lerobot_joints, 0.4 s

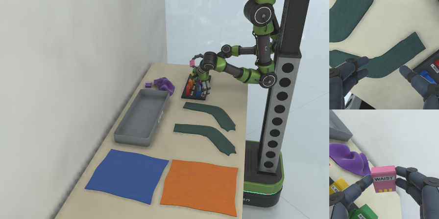R joints 2 -34 118 49 -46 -19, 447 -145 151, 98 19 -3, 13 -57 81, 36, tips 0 -27 145, 12 27 146, -12 27 147. L joints 19 -19 137 -142 99 -57, 345 243 157, 0 0 -100, 64 -77 0, 53, tips 0 36 145, 12 -35 146, -12 -34 146. Torso joints 679. Base. Camera 151 1810 1080, 22 -80 -55, -97 -23 -4
{"right_j1.pos": 2.3, "right_j2.pos": -34.1, "right_j3.pos": 118.0, "right_j4.pos": 48.9, "right_j5.pos": -45.7, "right_j6.pos": -18.5, "right_grip.pos": 29, "right_thumb_x.pos": 0.0, "right_thumb_y.pos": -27.0, "right_thumb_z.pos": 145.2, "right_index_x.pos": 11.5, "right_index_y.pos": 26.5, "right_index_z.pos": 146.4, "right_middle_x.pos": -11.5, "right_middle_y.pos": 26.5, "right_middle_z.pos": 146.6, "left_j1.pos": 19.5, "left_j2.pos": -19.3, "left_j3.pos": 137.1, "left_j4.pos": -142.2, "left_j5.pos": 99.2, "left_j6.pos": -57.1, "left_grip.pos": 42, "left_thumb_x.pos": 0.0, "left_thumb_y.pos": 35.8, "left_thumb_z.pos": 145.3, "left_index_x.pos": 11.5, "left_index_y.pos": -34.6, "left_index_z.pos": 146.4, "left_middle_x.pos": -11.5, "left_middle_y.pos": -34.5, "left_middle_z.pos": 146.4, "t1.pos": 678.6, "forward.pos": 0.0, "left.pos": 0.0, "turn_left.pos": 0.0}

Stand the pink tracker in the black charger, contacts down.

{"right_j1.pos": -3.8, "right_j2.pos": -37.5, "right_j3.pos": 116.3, "right_j4.pos": 64.6, "right_j5.pos": -36.8, "right_j6.pos": -14.0, "right_grip.pos": 17, "right_thumb_x.pos": 0.0, "right_thumb_y.pos": -10.5, "right_thumb_z.pos": 140.8, "right_index_x.pos": 11.5, "right_index_y.pos": 12.1, "right_index_z.pos": 142.4, "right_middle_x.pos": -11.5, "right_middle_y.pos": 12.0, "right_middle_z.pos": 142.6, "left_j1.pos": 19.5, "left_j2.pos": -19.3, "left_j3.pos": 137.1, "left_j4.pos": -142.2, "left_j5.pos": 99.1, "left_j6.pos": -57.1, "left_grip.pos": 43, "left_thumb_x.pos": 0.0, "left_thumb_y.pos": 36.0, "left_thumb_z.pos": 145.3, "left_index_x.pos": 11.5, "left_index_y.pos": -35.8, "left_index_z.pos": 146.5, "left_middle_x.pos": -11.5, "left_middle_y.pos": -34.8, "left_middle_z.pos": 146.5, "t1.pos": 678.6, "forward.pos": 0.1, "left.pos": -0.1, "turn_left.pos": 0.0}
